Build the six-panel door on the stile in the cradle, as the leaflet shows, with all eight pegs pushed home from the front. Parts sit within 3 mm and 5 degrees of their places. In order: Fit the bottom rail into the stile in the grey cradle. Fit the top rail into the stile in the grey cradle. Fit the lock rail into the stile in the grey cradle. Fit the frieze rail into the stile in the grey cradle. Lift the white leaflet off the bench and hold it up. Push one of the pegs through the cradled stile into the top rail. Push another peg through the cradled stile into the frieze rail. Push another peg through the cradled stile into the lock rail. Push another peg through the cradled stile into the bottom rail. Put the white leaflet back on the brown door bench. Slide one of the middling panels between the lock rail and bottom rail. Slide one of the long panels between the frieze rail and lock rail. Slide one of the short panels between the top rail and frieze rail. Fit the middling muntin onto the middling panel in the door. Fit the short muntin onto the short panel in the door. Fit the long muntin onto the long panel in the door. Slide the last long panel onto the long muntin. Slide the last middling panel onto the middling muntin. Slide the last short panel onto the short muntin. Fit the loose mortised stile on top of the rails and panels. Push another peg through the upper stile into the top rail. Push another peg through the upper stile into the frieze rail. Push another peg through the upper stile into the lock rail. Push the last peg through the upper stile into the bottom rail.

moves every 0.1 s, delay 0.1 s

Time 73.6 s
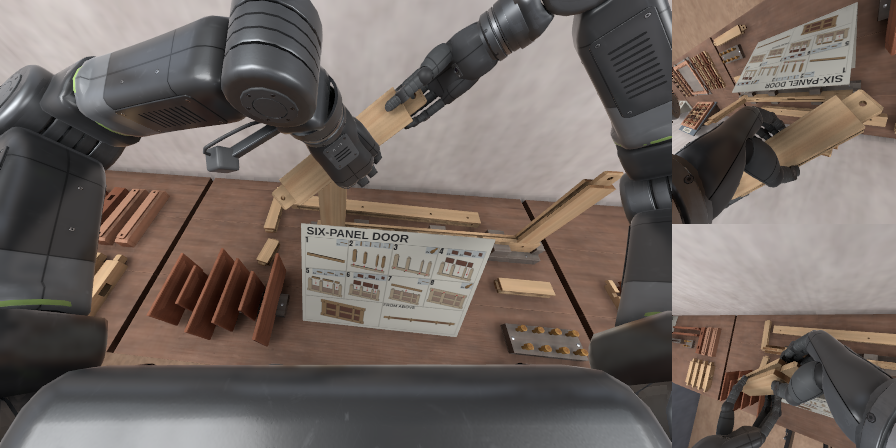C555 R521545339421553468506557582023t515527624i521564625m504564625r488564622l472562610e610551296 L500561327498551586439431540052t515487624i521420625m505419625r487419622l472418609e416537310 E500555

Rl501499500
hold
L499501499t500485498i500508499m500504500r500503500
Lt501500500i500501500m500501500r500501500l500501500
Lt500501500i500499500m500499500r500499500l500499500
Lt500501500i500498500m500498500r500498500l500498500
Lt500501500i500498500m500497500r500497500
Lt500502500i500498500m500497500r500497500l500496500
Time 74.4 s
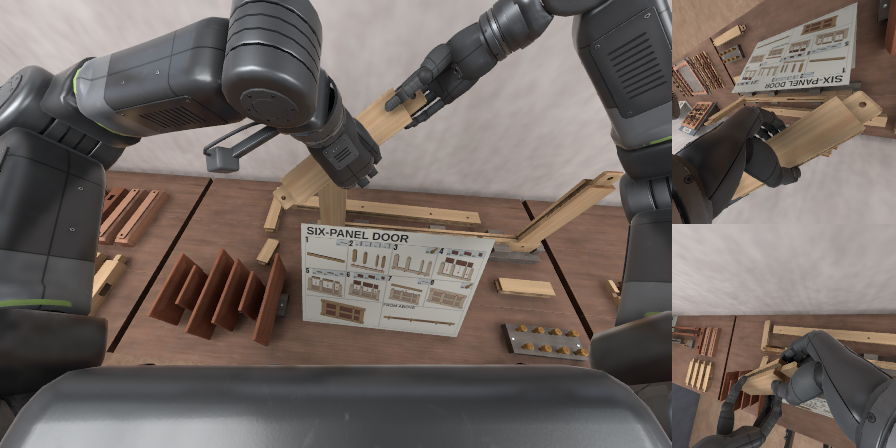C555 R521545339421553468506557582023t516527624i520564625m504564625r487563622l472562609e610551296 L500561327498551586439431540057t515490624i522418625m504418625r487417622l472417609e416537310 E500555

Lt500508500i500492500m500491501r500492500l500492499
Lt500506500i500491500m500490501r501494500
Li499493500m500494500r501497500
Li499498500m500499500l500499500
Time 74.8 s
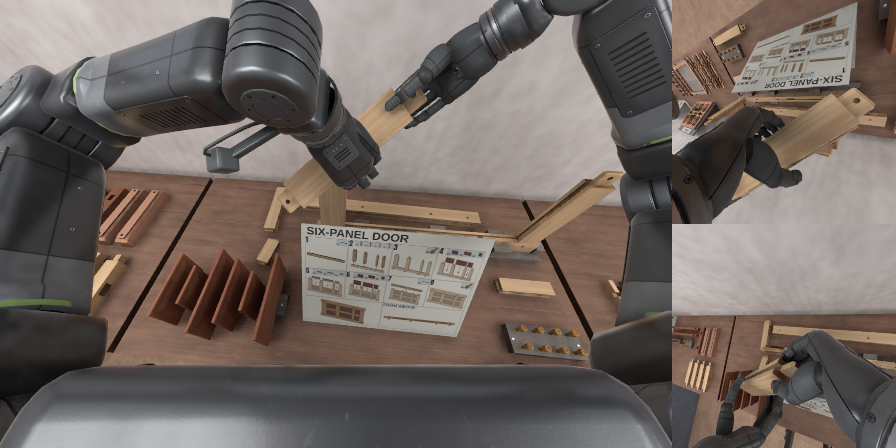C555 R521545339422553469506557582023t516527624i520564625m504564625r487563622l473561609e610551296 L500561327498551586439431539071t515496625i522409625m504409625r487410622l472410608e416537310 E500555

Li500502500m500503500
hold
Rt500528490i500484495l500499500 Lt500499500i500502500
hold
